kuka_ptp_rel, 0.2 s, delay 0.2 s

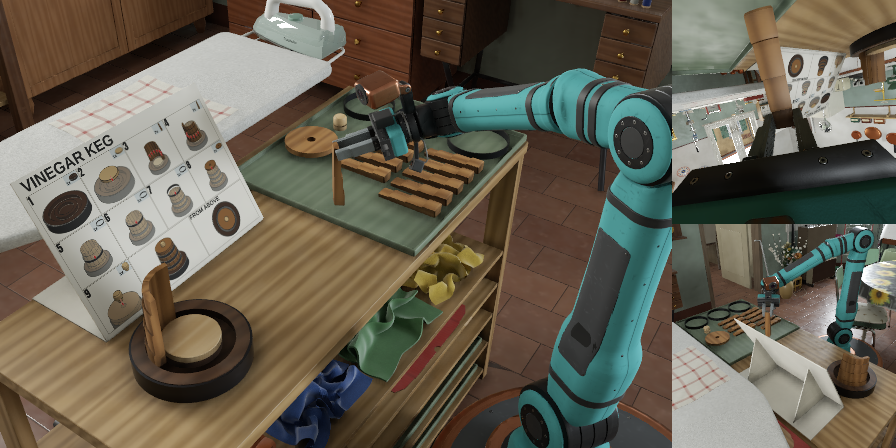R joints 27 -8 126 82 70 -115, 619 -57 151, 65 71 -28, -74 67 0, 25. Camera -172 965 938, 49 -63 -60, -79 -62 0

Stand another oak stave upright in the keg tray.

GRIP(14.2)
